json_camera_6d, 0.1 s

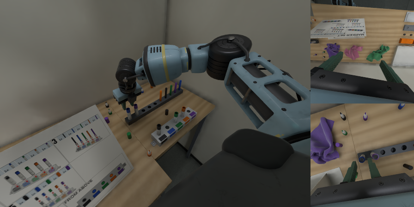R -134 9 572, -17 58 80, 76 -43 48, 33. L -502 5 43, 0 74 67, -86 35 -38, 110. Base. Head -31 42. Camera 523, 0 -74 -67
{"right": {"position": [-0.134, 0.009, 0.572], "rotation": [-0.623, -0.690, 0.369, 0.763, -0.432, 0.481], "gripper": 0.033}, "left": {"position": [-0.502, 0.005, 0.043], "rotation": [0.515, 0.578, -0.633, -0.857, 0.346, -0.381], "gripper": 0.110}, "base": [0.000, 0.000, 0.000], "head": [-0.539, 0.739]}

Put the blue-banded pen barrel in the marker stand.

{"right": {"position": [-0.138, 0.011, 0.577], "rotation": [-0.623, -0.693, 0.363, 0.763, -0.433, 0.481], "gripper": 0.033}, "left": {"position": [-0.501, 0.005, 0.042], "rotation": [0.515, 0.578, -0.633, -0.857, 0.346, -0.381], "gripper": 0.110}, "base": [0.000, 0.000, 0.000], "head": [-0.538, 0.739]}
